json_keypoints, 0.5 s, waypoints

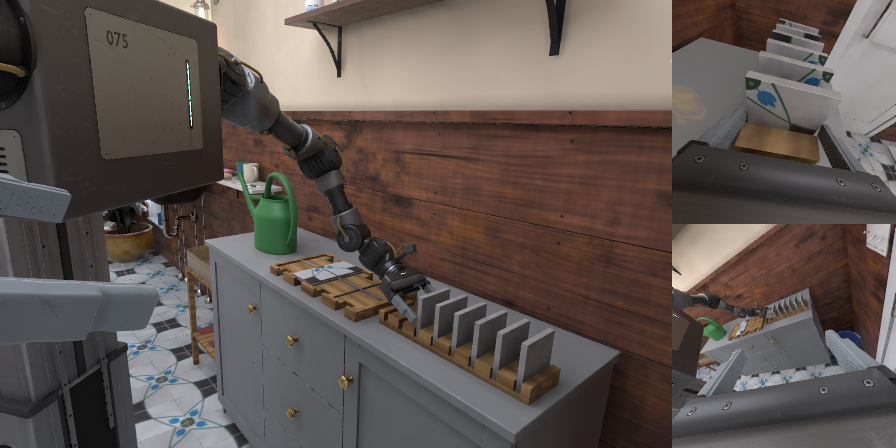R 344 -348 435, 35 87 -34, 86 -44 -26, 110. L 503 444 60, 72 -54 -44, -60 -80 0, 100. Base. Camera 536 -524 505, -26 94 -24, 96 27 2
{"right": {"points": [302.6, -452.7, 476.1, 288.6, -319.1, 451.9, 400.1, -376.8, 417.9]}, "left": {"points": [416.9, 509.5, 111.8, 466.7, 396.3, 59.4, 539.4, 492.4, 59.6]}, "base": [0.0, 0.0, 0.000]}

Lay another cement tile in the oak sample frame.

{"right": {"points": [302.3, -452.7, 476.1, 288.3, -319.1, 452.0, 399.7, -376.8, 418.1]}, "left": {"points": [416.4, 509.3, 124.1, 469.9, 400.7, 71.8, 536.0, 488.0, 72.8]}}
